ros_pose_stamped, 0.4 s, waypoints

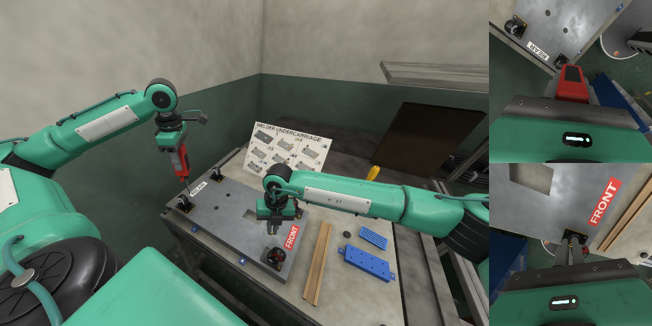R 427 116 138, -10 -6 -99, 49 -87 1, 8. L 384 440 327, 0 1 -100, -87 -50 -1, 42. Base. Camera 120 41 643, 69 41 -60, 51 -86 0
right_pose: {position: {x: 0.4275, y: 0.1164, z: 0.1380}, orientation: {x: 0.965, y: 0.255, z: -0.054, w: 0.017}}
right_gripper: {position: 0.0079}
left_pose: {position: {x: 0.3842, y: 0.4404, z: 0.3269}, orientation: {x: -0.866, y: 0.501, z: 0.002, w: 0.006}}
left_gripper: {position: 0.0419}
base: {forward: 0.0000, left: 0.0000, turn_left: 0.000}

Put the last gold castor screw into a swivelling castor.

right_pose: {position: {x: 0.4163, y: 0.1202, z: 0.0878}, orientation: {x: 0.965, y: 0.255, z: -0.054, w: 0.015}}
right_gripper: {position: 0.0000}
left_pose: {position: {x: 0.3845, y: 0.4393, z: 0.3281}, orientation: {x: -0.866, y: 0.501, z: 0.002, w: 0.006}}
left_gripper: {position: 0.0318}
base: {forward: 0.0000, left: -0.0001, turn_left: 0.000}
